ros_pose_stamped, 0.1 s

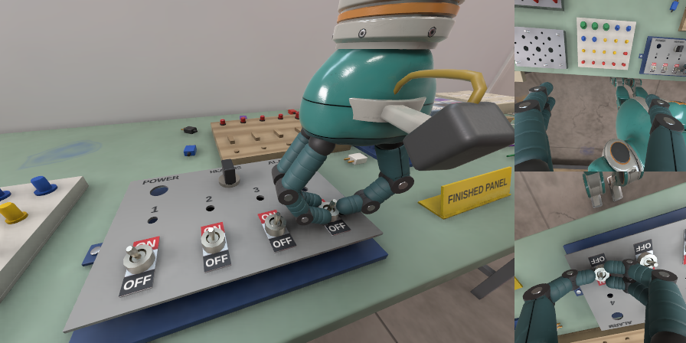R 303 -143 38, 1 0 -100, 25 97 0, 11, tips 0 -15 129, 12 13 131, -12 14 131. L 306 315 391, 0 0 -100, 0 -100 0, 126, tips 0 75 145, 12 -74 147, -12 -74 147. Base. Head -18 33. Camera 192 -27 183, 80 -26 -55, -30 -95 0
right_pose: {position: {x: 0.3025, y: -0.1431, z: 0.0384}, orientation: {x: 0.128, y: 0.992, z: 0.001, w: 0.005}}
right_gripper: {position: 0.0110}
right_thumb: {thumb_x: 0.0000, thumb_y: -0.0146, thumb_z: 0.1294}
right_index: {index_x: 0.0115, index_y: 0.0127, index_z: 0.1307}
right_middle: {middle_x: -0.0115, middle_y: 0.0142, middle_z: 0.1312}
left_pose: {position: {x: 0.3059, y: 0.3152, z: 0.3908}, orientation: {x: -1.000, y: 0.001, z: -0.002, w: 0.000}}
left_gripper: {position: 0.1261}
left_thumb: {thumb_x: 0.0000, thumb_y: 0.0751, thumb_z: 0.1454}
left_index: {index_x: 0.0115, index_y: -0.0741, index_z: 0.1465}
left_middle: {middle_x: -0.0115, middle_y: -0.0741, middle_z: 0.1465}
base: {forward: 0.0000, left: 0.0000, turn_left: 0.000}
head: {pan: -0.309, tilt: 0.577}

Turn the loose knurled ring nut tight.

right_pose: {position: {x: 0.3025, y: -0.1431, z: 0.0379}, orientation: {x: 0.381, y: 0.925, z: 0.000, w: 0.003}}
right_gripper: {position: 0.0000}
right_thumb: {thumb_x: 0.0000, thumb_y: -0.0103, thumb_z: 0.1274}
right_index: {index_x: 0.0115, index_y: 0.0087, index_z: 0.1286}
right_middle: {middle_x: -0.0115, middle_y: 0.0091, middle_z: 0.1290}
left_pose: {position: {x: 0.3061, y: 0.3149, z: 0.3910}, orientation: {x: -1.000, y: 0.001, z: -0.002, w: 0.001}}
head: {pan: -0.309, tilt: 0.574}
